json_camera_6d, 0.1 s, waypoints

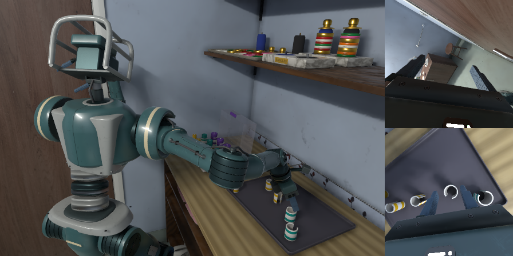R 367 276 922, 42 84 36, 5 37 -93, 52. L -567 -221 1142, -88 48 -5, 34 68 65, 110. Base. Camera 667, 1 -93 -36
{"right": {"position": [0.367, 0.276, 0.922], "rotation": [0.907, -0.406, -0.109, 0.054, 0.369, -0.928], "gripper": 0.052}, "left": {"position": [-0.567, -0.221, 1.142], "rotation": [-0.346, -0.552, 0.759, 0.338, 0.681, 0.649], "gripper": 0.110}, "base": [0.000, 0.000, 0.000]}

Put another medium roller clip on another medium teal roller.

{"right": {"position": [0.372, 0.291, 0.925], "rotation": [0.908, -0.406, -0.108, 0.054, 0.368, -0.928], "gripper": 0.052}, "left": {"position": [-0.567, -0.221, 1.142], "rotation": [-0.345, -0.552, 0.759, 0.338, 0.681, 0.649], "gripper": 0.110}, "base": [0.000, 0.000, 0.000]}
